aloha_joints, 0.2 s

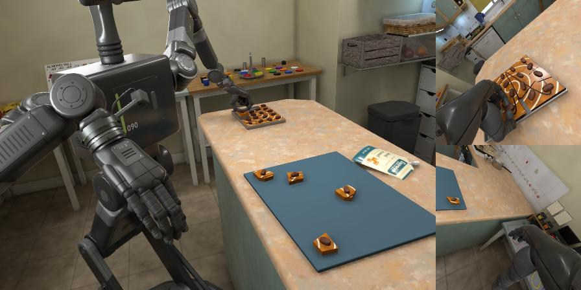R joints 66 64 -40 130 -113 98 -127, 399 -267 1133, 0 0 -100, 100 0 0, 96, tips 15 -12 123, 21 106 124, 4 106 125, -13 107 122, -28 104 102. L joints 38 140 -121 113 91 18 26, -41 642 949, 0 0 -100, -63 -78 0, 3, tips 18 -33 107, 19 -57 109, 7 -45 63, -10 -43 56, -22 -42 51. Torso joints 353. Base. Camera 781 -538 1458, -58 69 -42, 79 60 -10
[0.660, 2.448, -2.111, 1.975, 1.593, 0.316, 0.457, 0.03, 0.018, -0.033, 0.107, 0.019, -0.057, 0.109, 0.007, -0.045, 0.063, -0.010, -0.043, 0.056, -0.022, -0.042, 0.051, 1.149, 1.115, -0.701, 2.261, -1.975, 1.706, -2.217, 1.00, 0.015, -0.012, 0.123, 0.021, 0.106, 0.124, 0.004, 0.106, 0.125, -0.013, 0.107, 0.122, -0.028, 0.104, 0.102, 0.353, 0.000, 0.000, 0.000]

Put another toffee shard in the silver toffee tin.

[0.660, 2.448, -2.108, 1.978, 1.601, 0.314, 0.450, 0.00, 0.018, -0.041, 0.102, 0.020, -0.048, 0.104, 0.007, -0.045, 0.063, -0.010, -0.043, 0.056, -0.021, -0.042, 0.051, 1.149, 1.115, -0.700, 2.261, -1.975, 1.706, -2.217, 1.00, 0.015, -0.012, 0.123, 0.021, 0.106, 0.124, 0.004, 0.106, 0.125, -0.013, 0.107, 0.122, -0.028, 0.104, 0.102, 0.353, 0.000, 0.000, 0.000]
